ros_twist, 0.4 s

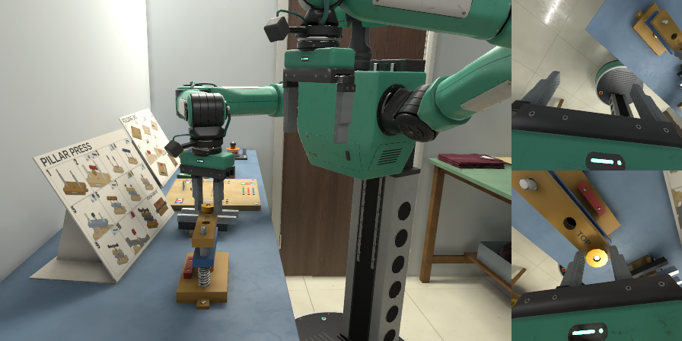R 595 106 148, -2 0 -100, 51 -86 -1, 39. L 539 375 348, 0 0 -100, 0 -100 0, 110. Base. Camera 941 838 431, -52 -82 -24, -84 54 2

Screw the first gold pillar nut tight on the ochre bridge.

right_twist: {linear: {x: 0.001, y: 0.000, z: 0.000}, angular: {x: 0.03, y: -0.01, z: 2.02}}
right_gripper: {position: 0.039}
left_twist: {linear: {x: 0.000, y: 0.000, z: 0.000}, angular: {x: 0.00, y: 0.00, z: 0.00}}
left_gripper: {position: 0.110}
cmd_vel: {linear: {x: 0.000, y: 0.000}, angular: {z: 0.000}}
